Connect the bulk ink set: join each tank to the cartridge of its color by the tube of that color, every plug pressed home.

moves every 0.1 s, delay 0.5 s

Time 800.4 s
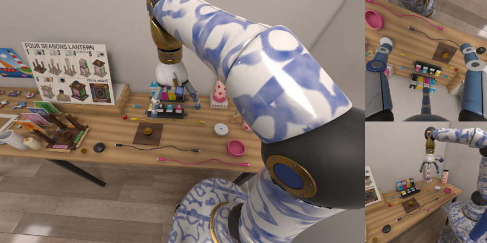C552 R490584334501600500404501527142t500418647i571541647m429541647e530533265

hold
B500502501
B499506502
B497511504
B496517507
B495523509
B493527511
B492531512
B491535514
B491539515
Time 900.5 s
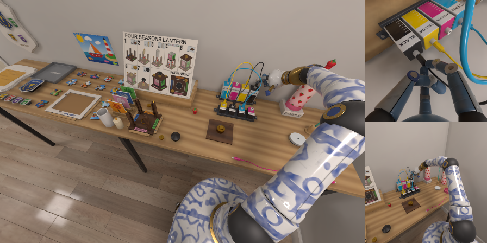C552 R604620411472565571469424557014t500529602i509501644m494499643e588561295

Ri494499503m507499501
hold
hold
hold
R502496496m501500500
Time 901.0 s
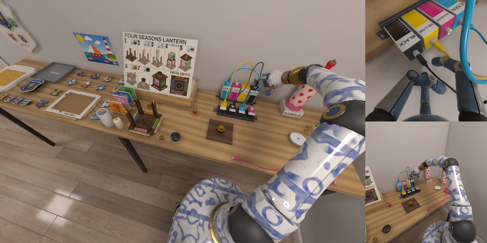C552 R604620411472565571469424557034t500529602i520510644m479509646e588561295

R504491490
R507483481
R510476474
R510474467498500502500
R508476462495502504500
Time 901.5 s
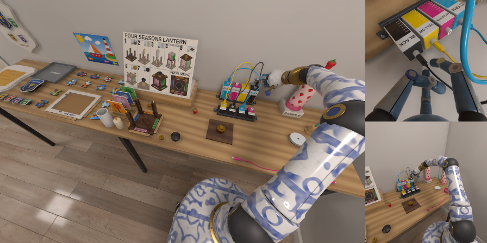C552 R604620411472565571469424557027t500529602i515509646m485508646e588561295

R502483455490504506500
R495492450485507509500
R491499448480510512500
R488503446478511513500
R487506447478512513500
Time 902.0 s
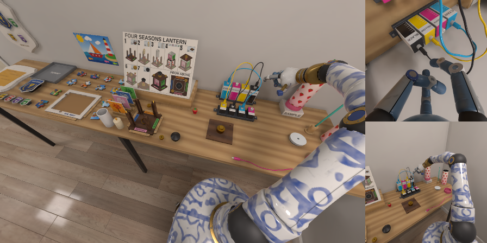C552 R609608395471566569472425560026t500529602i515509646m485508646e586552283

R487507451478514513500
R487510460480516514500
R486513467483517515500
R487514473485518516500
R488515476485519516500
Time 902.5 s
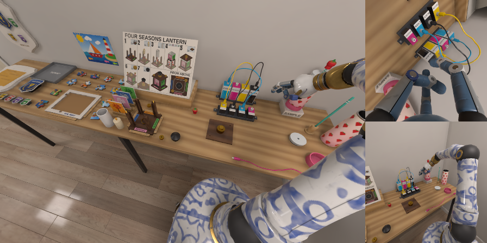C552 R604607369468579552496444583026t500529602i515509646m485508646e577543274

R487515477485519515500
R487515478485519515500
R487515478485519514500
R488515478484519514500
R487514477484519514500
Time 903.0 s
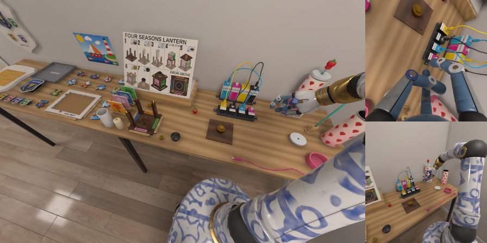C552 R597614349460583538536477590026t500529602i515509646m485508646e569538269

R488515477484518513500
R487515478483518513500
R487515478482518513500
R488515478482518512500
R488514478482517512500
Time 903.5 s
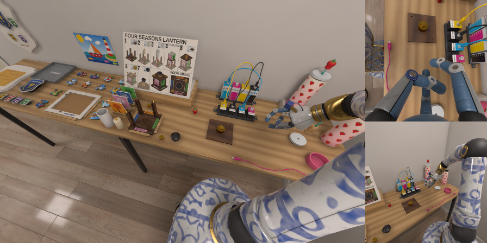C552 R589622337450581531569515571026t500529602i515509646m485508646e567537267

R487515478481517512500
R488515478481517511500
R488516479482516510500
R489518481483514509500
R492522486487510507500
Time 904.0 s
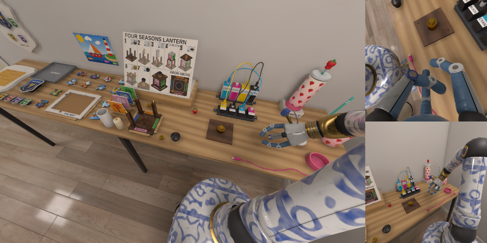C552 R581631323439576524579554528026t500529602i515509646m485508646e567537266

R495524491492506504500
R498520496496503502500
R499514499
R500507500
R500502500
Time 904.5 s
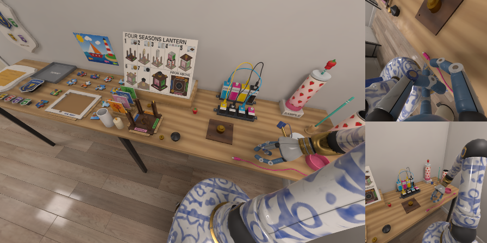C552 R575639312432571519571570489026t500529602i515509646m485508646e569538267

hold
hold
hold
R495502501
R489505502500499500500
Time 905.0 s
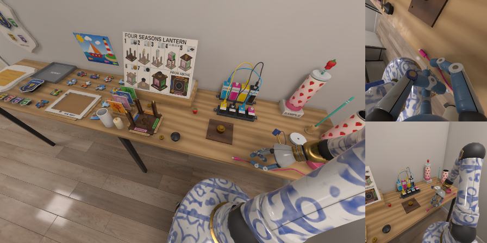C552 R574647311431570518568571482026t500529602i515509646m485508646e575541270

R484509503e500501500
R481512504500499500500e501501502
R485512503e502502504
R490512503e504503505
R495509501e505503504
R498506501
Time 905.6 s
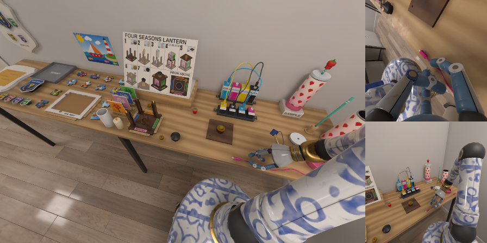C552 R571649311431570517568571483026t500529602i515509646m485508646e574541270

R499503500
Rm499502501
Ri500503502m499504502
Ri500505502m498506502
Ri500507503m497508503
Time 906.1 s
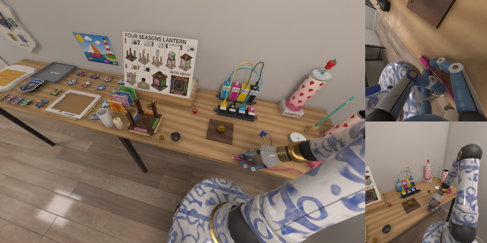C552 R565655312431570517568571484026t500529602i515509646m485508646e576542272

Ri500508502m496510503
Ri501509502m496511503
hold
Ri491495499m509495499
Ri480488487m520488487
Ri481489488m519489488
hold
Ri487500493m514499493
Rm514501494
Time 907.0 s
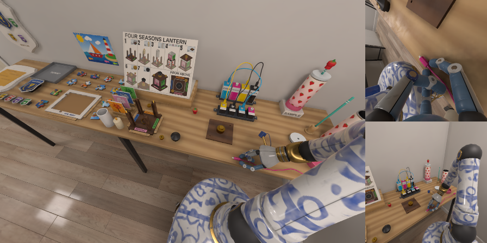C552 R565655313431570517568571484025t500529602i514508647m486508647e576542272

Ri487501494
Rm513499493
hold
hold
R500496500500499499500
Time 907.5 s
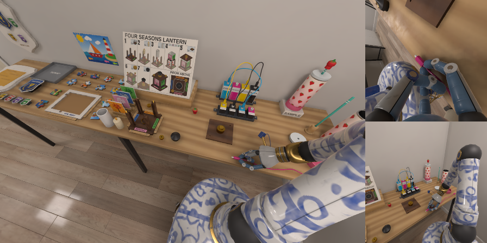C552 R565655313431570517568571484014t500529602i508499643m491499643e577542272

R500491500501499498500
R499481500505498495500
R497471500509495492500
R490463502513493488500
R483459505515491485500
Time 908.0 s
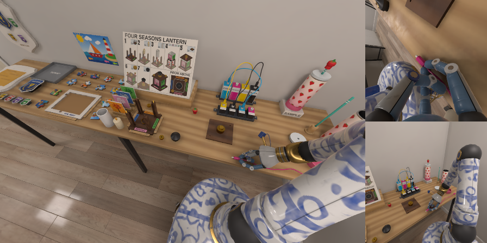C552 R565655312431570517569571484014t500529602i508500643m492501643e576542272

R473457507514490484500
R469459511513491485500
R476469516514490484500
R488483521514489483500
R505500528513489482500
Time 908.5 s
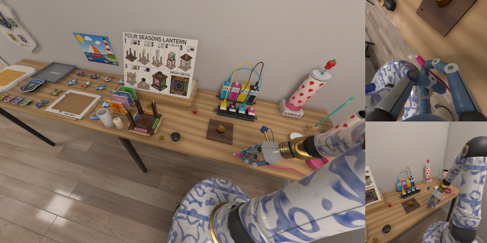C552 R562641313442578523580560501014t500529602i508500643m492501643e553533259

R518513534513488480500
R526516538513488479500
R528512539512488478500
R528503539511488477500
R529495540511488476500
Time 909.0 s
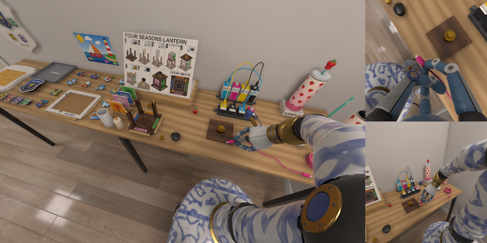C552 R552626321461586534591531527014t500529602i508500643m492501643e531532246

R531491541510488475500
R532490543509489474500
R532490543507490475500
R532491543506490476500
R532494541505491478500
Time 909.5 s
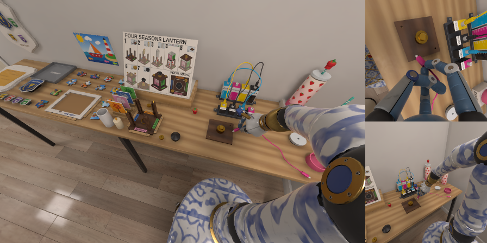C552 R565631342486587547585486551014t500529602i508500643m492501643e540531253

R529498537504493482500
R523505529503496486500
R517510522502497490500
R510510513501498494500
R507508506501500497500
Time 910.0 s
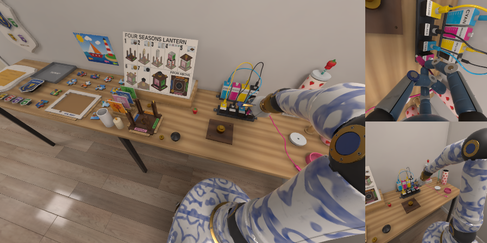C552 R584625368515579560552442563014t500529602i508500643m492501643e551534267

R503505502
R501502501
hold
hold
hold
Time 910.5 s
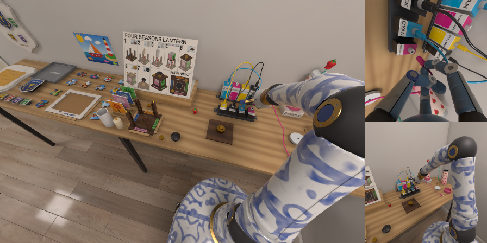C552 R593628381524572564535431564014t500529602i508500643m492501643e554537277

hold
hold
R500503499499500499500
R500507499
R500509500499500499500
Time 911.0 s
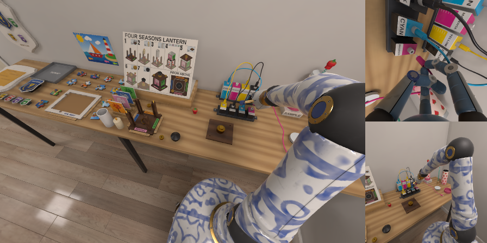C552 R594629381525572565535431563014t500529602i508500643m492501643e554537278

R500510501499500499500
R501508502
R503505501
R502504500
R500504499
R499505498
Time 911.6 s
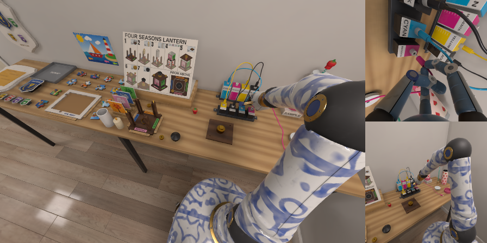C552 R594632381526573564534431564014t500529602i508500643m492501643e553538281

R499506498
R499507498499500500500
R499508498
hold
Ri487494493
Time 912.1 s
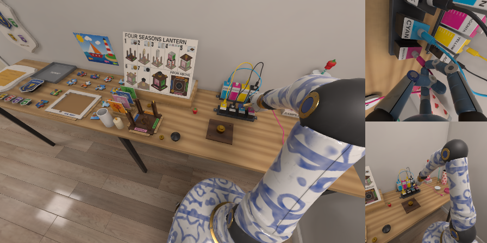C552 R595634381526572564534431564015t500529602i508502644m492502644e554538282

hold
Rm513493492
hold
hold
R499508499
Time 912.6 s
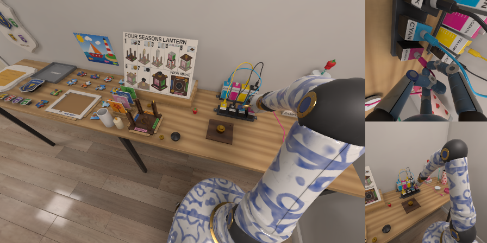C552 R594635381527572564533431564016t500529602i508505644m491505644e553539283

R499511499
R499514499
R498516498
R498517498
R499518498
R500515500
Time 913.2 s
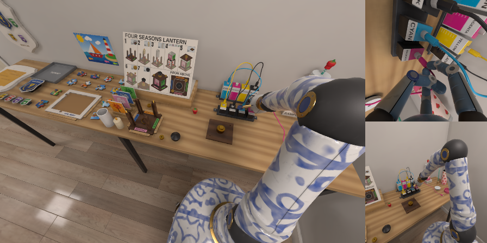C552 R594636381527572564533430564017t500529602i508507644m491506644e553539283

hold
hold
hold
hold
R501511501
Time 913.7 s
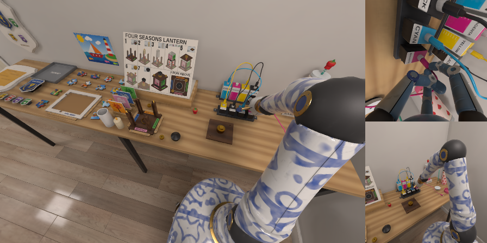C552 R594638380527571565533430563021t500529602i508511645m491510644e553539284

R502508502
R502503504
R503500504
R503498503
R502497502
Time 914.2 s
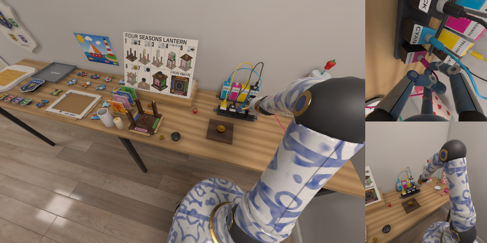C552 R594638380527571565533430563021t500529602i508511645m491510644e553539284

R502498501i487497494m513496493
Rm513498493
hold
hold
hold
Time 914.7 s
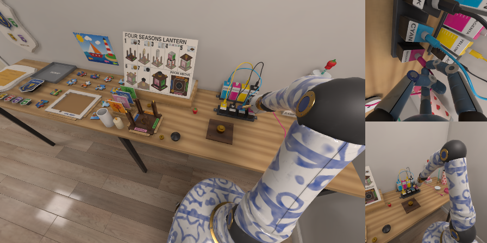C552 R594636381527573563533431565015t500529602i508502644m491502643e554539283

Ri512507499m486508501
Ri513508498m486508498
Ri513508498m487508498
Ri507505501m493505501
Ri499501503m501501504
Ri495500504m505500505
Ri494499503
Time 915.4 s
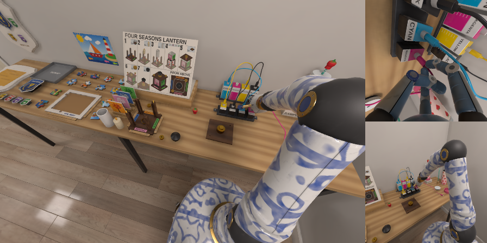C552 R595636381527573563534432565024t500529602i515505642m485505643e554539283

hold
Rm503500500
hold
Rm501500500
hold
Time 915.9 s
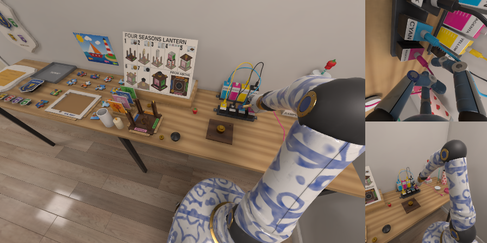C552 R595636381527573563534432565030t500529602i517509646m482509646e554539283

R499499500
R498495496
R497490491
R494482484499500500500
R493475479497499500500
R498471476491498501500
R505472476485498501500
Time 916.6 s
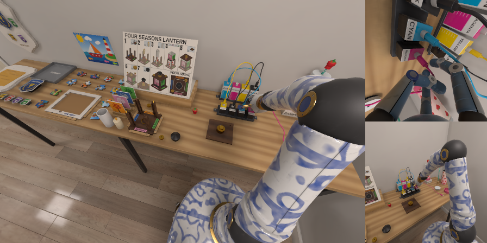C552 R594636381526573563534432565027t500529602i515509646m485509646e553538282

R512477476478496502500
R518482476474494503500
R524489473472494503500
R526495470471494503500
R527498469471493504500
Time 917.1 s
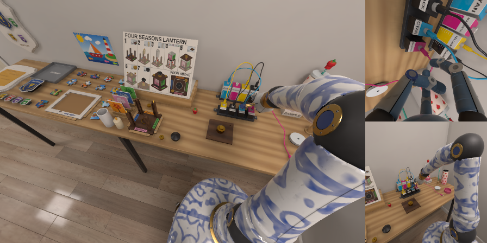C552 R593625372526577559533436569026t500529602i515509646m485509646e551534270

R529500468471493505500e528515526
R529501468471493506500
R528503468472494507500
R526512470472494507500
R525523473473494508500
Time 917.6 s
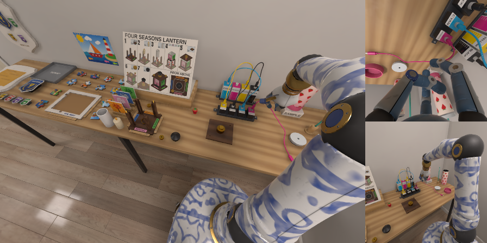C552 R604617354517597515525481595026t500529602i515509646m485509646e557537276

R521537478475494508500
R517548482478495507500
R512550487483497505500
R507543492489498503500
R503530496495499502500
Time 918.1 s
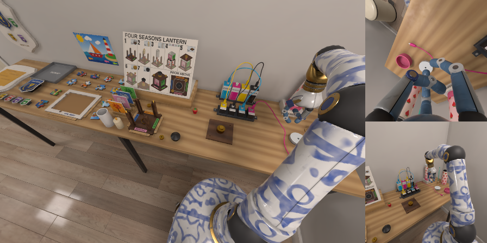C552 R618620336506594466512533594026t500529602i515509646m485509646e573549291

R501518499
R500508500
hold
hold
hold
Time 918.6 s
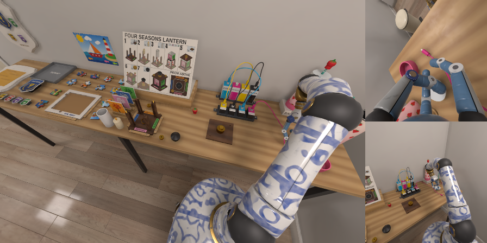C552 R625643327499579438501562579026t500529602i515509646m485509646e582565304

hold
R500503495498496499500
R499507491495492499500
R499511487493489499500
R499514484492487499500
R500514487494491500500
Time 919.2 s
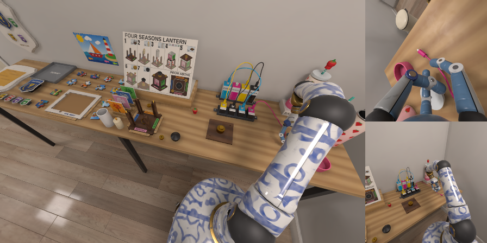C552 R625646327499579438500562579026t500529602i515509646m485509646e583565304

R500513492497496500500
R500510495
R500506497500499500500
hold
Ri500502501m499502501
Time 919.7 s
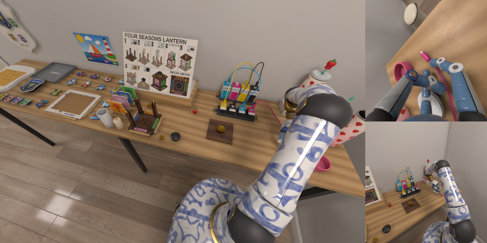C552 R625652321512572431488570571026t500529602i515509646m485509646e580565305

Ri500503502m499503502
Ri500505503m498505503
Ri500507503m498506503
Ri501508502m497508503
Ri502509502m497509503
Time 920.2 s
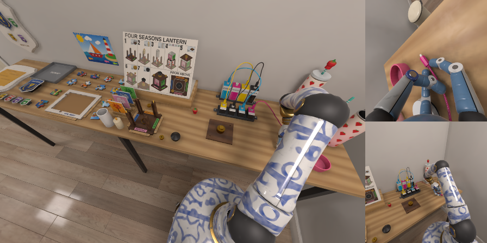C552 R625655319514571431486571569025t500529602i515507646m486507646e580565306

hold
Ri491495498m509495498
Ri480488487m520488487
hold
Ri486493490m514493490
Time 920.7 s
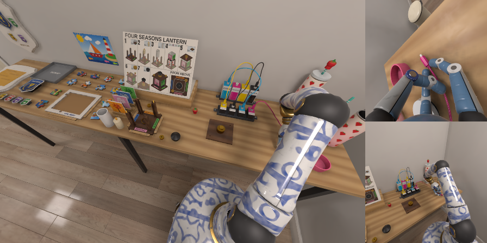C552 R625655319514571430486571569025t500529602i514508647m486508647e580565306

Ri487499493m513499493
Ri487501494m513501494
hold
hold
R500500500m513499493
